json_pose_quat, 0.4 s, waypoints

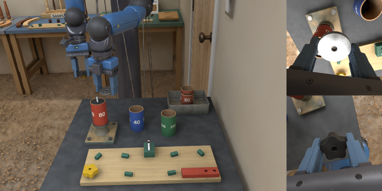R 461 -115 196, 24 6 -97, -12 -99 -9, 44. L 600 4 193, -1 0 -100, 42 91 0, 57. Base. Camera 1460 193 640, -87 -6 -48, -4 100 -4
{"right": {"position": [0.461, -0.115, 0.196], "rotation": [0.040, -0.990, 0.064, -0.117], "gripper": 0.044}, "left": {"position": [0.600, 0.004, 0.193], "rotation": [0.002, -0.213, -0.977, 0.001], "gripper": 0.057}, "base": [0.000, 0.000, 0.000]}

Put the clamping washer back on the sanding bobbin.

{"right": {"position": [0.460, -0.115, 0.196], "rotation": [0.040, -0.990, 0.061, -0.117], "gripper": 0.032}, "left": {"position": [0.615, -0.030, 0.194], "rotation": [-0.001, -0.217, -0.976, 0.001], "gripper": 0.046}}
